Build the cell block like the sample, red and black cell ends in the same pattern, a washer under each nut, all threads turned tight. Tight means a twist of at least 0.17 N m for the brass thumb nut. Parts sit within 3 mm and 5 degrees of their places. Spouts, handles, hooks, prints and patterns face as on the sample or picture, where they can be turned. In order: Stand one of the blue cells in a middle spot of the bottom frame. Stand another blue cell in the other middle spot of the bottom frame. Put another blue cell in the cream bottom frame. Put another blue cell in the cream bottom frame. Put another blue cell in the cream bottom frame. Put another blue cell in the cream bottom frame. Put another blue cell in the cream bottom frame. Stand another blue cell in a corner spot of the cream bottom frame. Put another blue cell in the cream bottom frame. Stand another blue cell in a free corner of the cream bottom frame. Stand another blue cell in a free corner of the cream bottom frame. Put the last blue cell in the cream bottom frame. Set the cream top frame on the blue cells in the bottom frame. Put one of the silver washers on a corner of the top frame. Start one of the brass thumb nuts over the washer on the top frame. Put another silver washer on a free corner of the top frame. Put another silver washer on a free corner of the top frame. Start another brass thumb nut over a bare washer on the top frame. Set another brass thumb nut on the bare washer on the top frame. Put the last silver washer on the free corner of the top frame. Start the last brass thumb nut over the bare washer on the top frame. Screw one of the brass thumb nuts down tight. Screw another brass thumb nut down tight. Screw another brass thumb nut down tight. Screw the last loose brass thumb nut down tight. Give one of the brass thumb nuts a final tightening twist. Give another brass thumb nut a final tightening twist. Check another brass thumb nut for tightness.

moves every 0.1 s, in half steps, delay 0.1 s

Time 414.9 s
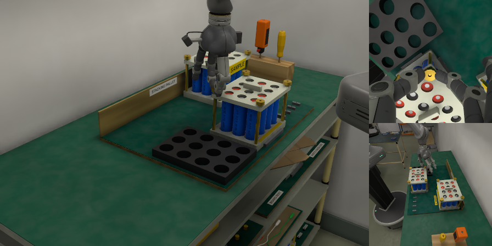C527 R525612532500600500478500598016t500478675i530598675m500517677r470595677e559480463

R502498501500530500500
R500498500500520500500e490510489
hold
hold
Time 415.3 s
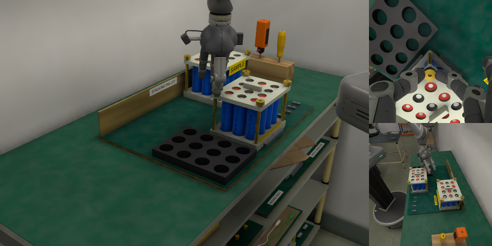C527 R525612532500600500494500600016t500478675i530598675m500517677r470595677e558481461

hold
R501498503500514500500
R502498501500526500500
R500498500500532500500
